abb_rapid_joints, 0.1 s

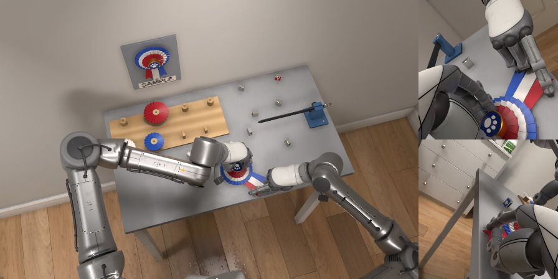R joints 36 62 -32 122 108 -64 -44, 502 -167 -8, -2 25 -97, -9 96 25, 0, tips 27 86 102, 31 119 131, 6 44 70, -10 40 63. L joints 89 45 -90 122 60 -46 48, 558 -46 38, 0 2 -100, -50 86 2, 29, tips 15 -28 134, 26 -74 135, 6 -74 135, -11 -44 63. Torso joints 566. Base. Camera 55 -11 1328, 42 5 -91, 9 -100 -1
T_ROB_R: MoveAbsJ [35.9,61.7,-32.5,121.9,108.0,-64.0,-43.5], vmax, fine, tool0;
T_ROB_R: g_MoveTo 0.0;
T_ROB_R: Set_thumb [27.2,85.6,102.2];
T_ROB_R: Set_index [31.2,119.0,131.0];
T_ROB_R: Set_middle [5.6,43.8,70.3];
T_ROB_R: Set_ring [-10.4,40.5,63.0];
T_ROB_L: MoveAbsJ [88.7,45.4,-89.6,121.5,59.9,-45.9,48.4], vmax, fine, tool0;
T_ROB_L: g_MoveTo 29.5;
T_ROB_L: Set_thumb [15.0,-28.4,133.6];
T_ROB_L: Set_index [25.7,-74.4,135.2];
T_ROB_L: Set_middle [6.3,-73.7,134.8];
T_ROB_L: Set_ring [-10.6,-44.4,63.2];
Set_torso [565.8];
Set_base [0.0,0.0,0.0];

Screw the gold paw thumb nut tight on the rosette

T_ROB_R: MoveAbsJ [35.8,61.5,-33.0,121.9,107.3,-63.9,-43.6], vmax, fine, tool0;
T_ROB_R: Set_thumb [27.0,86.1,102.9];
T_ROB_R: Set_index [31.1,116.6,132.2];
T_ROB_R: Set_middle [5.7,43.3,69.0];
T_ROB_R: Set_ring [-10.5,40.4,63.5];
T_ROB_L: MoveAbsJ [94.3,45.5,-93.9,116.0,85.0,-33.1,13.1], vmax, fine, tool0;
T_ROB_L: g_MoveTo 14.7;
T_ROB_L: Set_thumb [15.0,-42.6,130.3];
T_ROB_L: Set_index [24.5,-65.2,133.3];
T_ROB_L: Set_middle [6.8,-67.2,132.7];
T_ROB_L: Set_ring [-10.6,-44.8,61.2];
Set_torso [570.0];
Set_base [-0.1,0.2,0.0];
